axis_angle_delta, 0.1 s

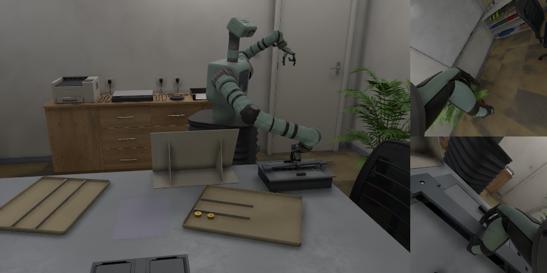R 441 -289 84, -6 -8 -100, -51 86 -3, 15, tips 14 20 91, 14 57 91, 5 38 53. L 262 463 489, 0 0 -100, -100 0 0, 34, tips 12 -7 105, 12 -72 105, 5 -37 62. Base. Camera 632 -1883 742, -36 88 -31, 92 38 0

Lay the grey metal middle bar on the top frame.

right position: 0.1 0.0 -0.1; gripper: 0.0; thumb: 0.1 1.0 -0.4; index: 0.2 -1.0 -0.4; middle: 0.0 0.0 0.0
left position: 0.0 0.0 0.0; gripper: 3.4; thumb: 0.0 0.1 0.0; index: 0.0 -0.1 0.0; middle: 0.0 0.0 0.0
base: 0.0 0.0 0.0
